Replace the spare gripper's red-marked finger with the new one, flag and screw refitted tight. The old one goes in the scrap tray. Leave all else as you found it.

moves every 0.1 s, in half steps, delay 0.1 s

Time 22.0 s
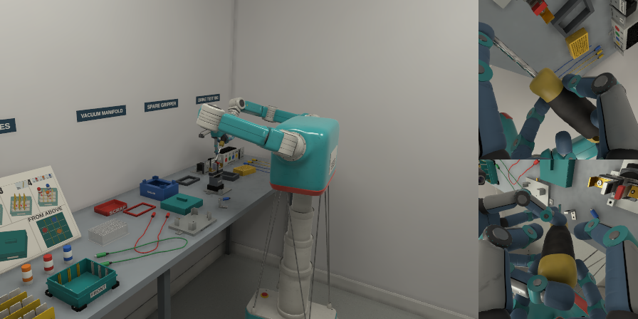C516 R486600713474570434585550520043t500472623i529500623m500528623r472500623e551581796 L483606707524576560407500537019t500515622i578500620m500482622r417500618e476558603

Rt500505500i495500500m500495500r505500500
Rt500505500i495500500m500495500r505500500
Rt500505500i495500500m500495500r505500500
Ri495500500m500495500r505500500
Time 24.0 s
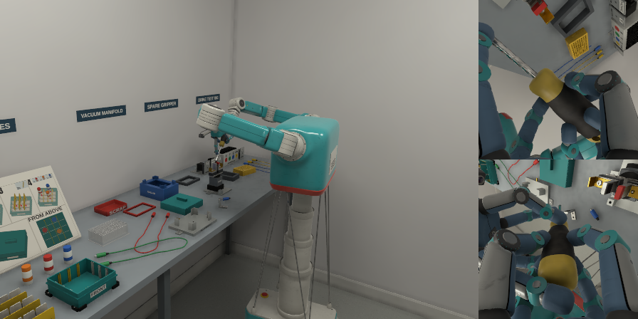C516 R486601713474570434585549520026t500480622i520500622m500520622r481500622e551581796 L483606707524576560407500537028t500519622i578500620m500478623r415500617e476558603

Lt500518501m500484501r494500496
L502496499i511500493r491500494
Lt500506500i509500494
Lr495500496
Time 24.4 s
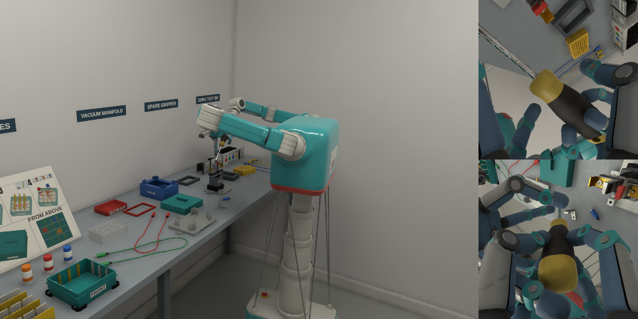C516 R486600713474570434585550520026t500480622i520500622m500520622r481500622e551581796 L483606707524576560407500537062t500538623i591500613m500462623r407500611e476558603

Lt500501500i504500497
L502492495
L499486489
L496472480
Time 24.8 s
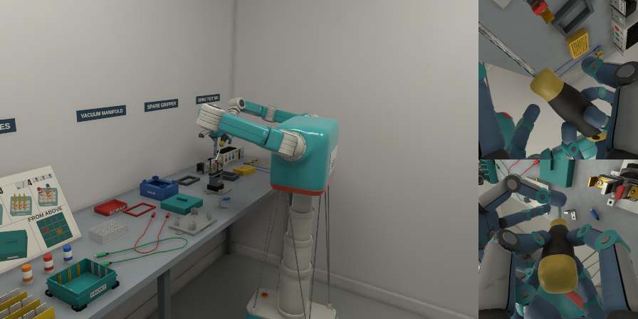C516 R486600713474570434585550520026t500480622i520500622m500520622r481500622e551580796 L483605707524576560407500537064t500539623i596500609m500461623r404500609e476558602

L490458469
L481452460
L471456457496500500500
R503492501504498500500 L454474461480494501500
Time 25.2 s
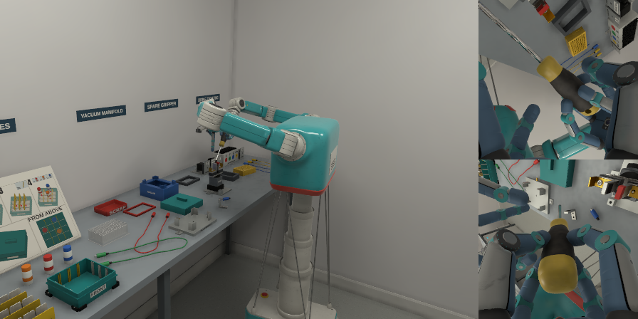C516 R486600713474570434585550520026t500480622i520500622m500520622r481500622e551580796 L479597700524577560407500537064t500539623i596500609m500461623r404500609e477556596

R500484504509496500500 L435496466462484504500
R497472508520494499500 L419516470447476507500
R497460511533488498500 L409526473442474510500
R494450510542484498500 L409530473446474513500
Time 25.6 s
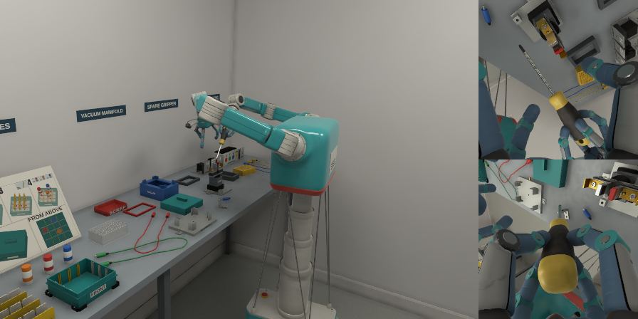C516 R485597715477577441584546528026t500480622i520500622m500520622r481500622e549576794 L464598692515592536403506524064t500539623i596500609m500461623r404500609e479551601

R491448509547480495500 L414530473449474515500
R489452510548478493500 L430524478457478513500
R489458508549478490500 L454516486472486510500
R488468502548478488500 L476508492486492507500
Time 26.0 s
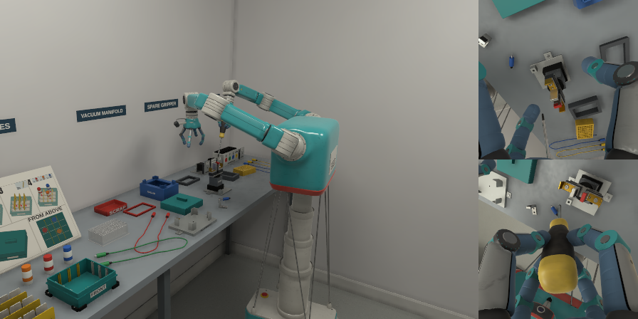C516 R483587718488594468579528554026t500480622i520500622m500520622r481500622e542561781 L446605687502600504400502506064t500539623i596500609m500461623r404500609e479550618

R486480491548476488500 L491502496
R492498493537482489500m501460466r538500469 L499498498498500501500
R497516504520492494500
R502524512506498499500
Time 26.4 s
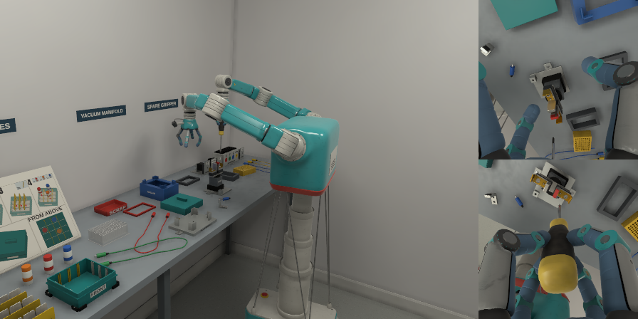C516 R480585718500600497571502570026t500480622i520500622m500520622r481500622e536552763 L444606685500600500400500504064t500539623i596500609m500461623r404500609e480551622

R502522508
R502514499
R503504496 L503496496
hold
